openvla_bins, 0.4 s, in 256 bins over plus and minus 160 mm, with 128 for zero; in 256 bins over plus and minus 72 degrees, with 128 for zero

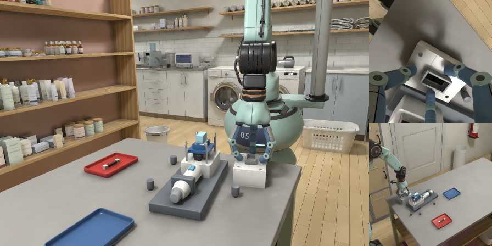R 181 84 759, 3 97 26, -30 26 -92, 50, tips 0 -33 147, 29 16 147, -29 17 147. Base. Camera 1145, -3 -97 -26

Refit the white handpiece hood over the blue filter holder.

128 129 128 128 128 128 48 128 137 128 119 123 128 136 123 128 128 128 128
